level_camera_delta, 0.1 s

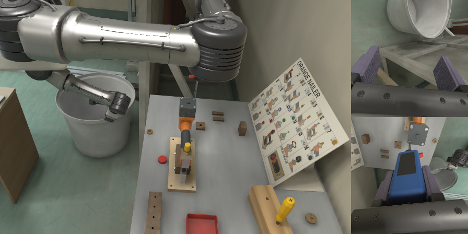R 119 472 817, 0 100 0, -95 0 -30, 42. L -224 902 1014, -34 72 60, 26 -54 80, 94. Base. Camera 891, 5 67 74, 100 -8 0

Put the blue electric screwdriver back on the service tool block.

R500491500500500500490 L500500500 B500500500
